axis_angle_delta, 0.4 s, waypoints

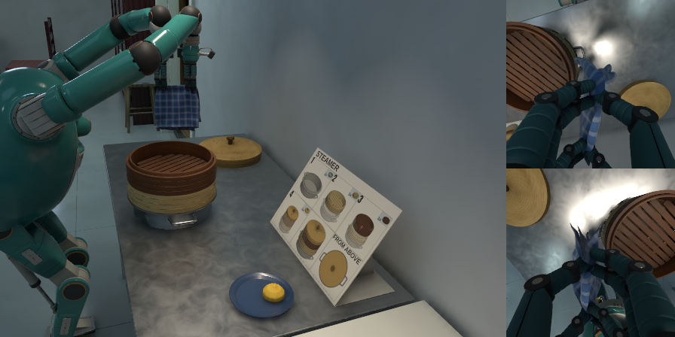R 537 -54 394, 0 0 -100, -31 -95 -1, 0, tips 0 -9 144, 12 6 145, -12 6 145. L 441 -20 389, 0 0 -100, 29 96 0, 0, tips 0 12 145, 12 -2 145, -12 -1 145. Base. Camera 196 -1496 764, 35 84 -42, 93 -36 6

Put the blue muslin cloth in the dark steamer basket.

right position: -1.6 -5.4 -8.5; thumb: 0.0 1.3 -0.6; index: 0.0 -0.9 -0.4; middle: 0.0 -1.0 -0.5
left position: -1.7 -5.4 -8.4; thumb: 0.0 -1.5 -0.7; index: 0.0 1.0 -0.5; middle: 0.0 0.9 -0.4
base: 0.0 0.0 0.0
